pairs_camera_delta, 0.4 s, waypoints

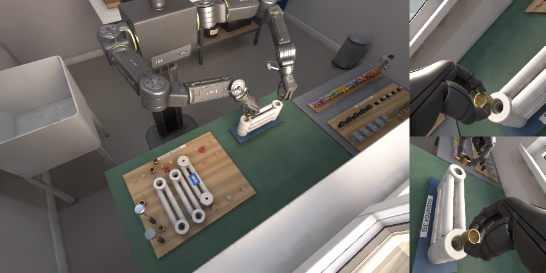R 200 -107 896, -2 54 84, 100 3 1, 19, tips 13 20 105, 20 52 105, 5 51 106, -9 36 47, -18 35 43. L 372 -192 956, -3 55 83, -39 -77 50, 19, tips 12 -21 104, 20 -53 105, 5 -52 105, -9 -36 47, -18 -36 43. Base. Camera 1642, 2 -54 -84

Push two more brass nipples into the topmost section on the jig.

R: position x=-1 y=+1 z=+0 rotation rx=-0.1 ry=-0.4 rz=+0.1 grip=-15 thumb thumb_x=+1 thumb_y=+12 thumb_z=-3 index index_x=-1 index_y=-6 index_z=-2 middle middle_x=+0 middle_y=-6 middle_z=-2 ring ring_x=+0 ring_y=+0 ring_z=+0 little little_x=+1 little_y=-1 little_z=+0 | L: position x=+0 y=+0 z=+0 rotation rx=+0.1 ry=-0.4 rz=+0.2 grip=-14 thumb thumb_x=+1 thumb_y=-16 thumb_z=-5 index index_x=-1 index_y=+9 index_z=-3 middle middle_x=+0 middle_y=+6 middle_z=-2 ring ring_x=+0 ring_y=+0 ring_z=+0 little little_x=+0 little_y=+0 little_z=+0 | base forward=+0 left=+0 turn_left=+0.0
